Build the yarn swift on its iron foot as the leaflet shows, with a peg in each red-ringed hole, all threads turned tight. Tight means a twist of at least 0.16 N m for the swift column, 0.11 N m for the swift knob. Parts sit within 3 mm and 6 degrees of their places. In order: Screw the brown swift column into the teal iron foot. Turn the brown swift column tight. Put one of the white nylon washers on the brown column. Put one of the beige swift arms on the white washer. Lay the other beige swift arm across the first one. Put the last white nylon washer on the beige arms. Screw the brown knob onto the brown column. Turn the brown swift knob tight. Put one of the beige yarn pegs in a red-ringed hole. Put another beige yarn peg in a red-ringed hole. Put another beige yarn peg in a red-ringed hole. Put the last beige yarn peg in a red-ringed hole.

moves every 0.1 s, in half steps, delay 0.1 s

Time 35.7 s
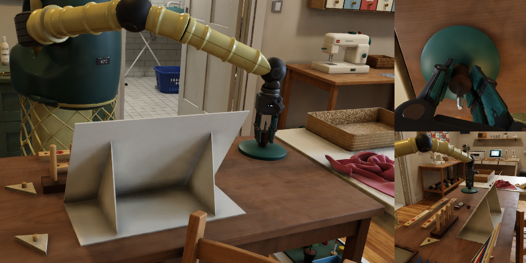C519 R568629611499600500401499512032e455531605

R500500500500548500500
R500500500499524502500
hold
R500500500500502500500
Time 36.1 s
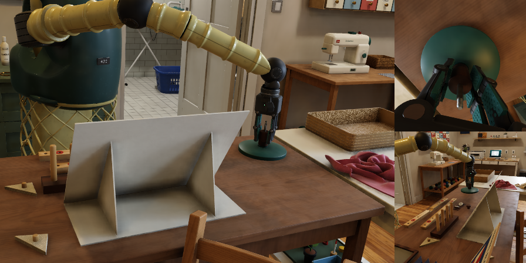C519 R568629611499600500408499540031e456530607

hold
R500500500500502500519
hold
hold
hold
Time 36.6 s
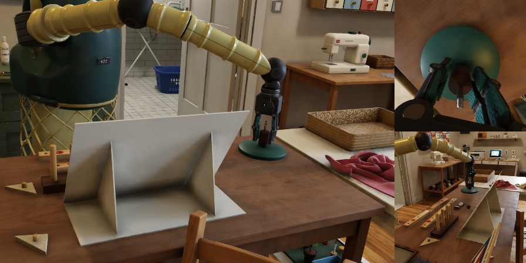C519 R568629611499600500409499541050e456530607

hold
hold
R500490500e499490504
R500480500e498486503
R499464502e494480501
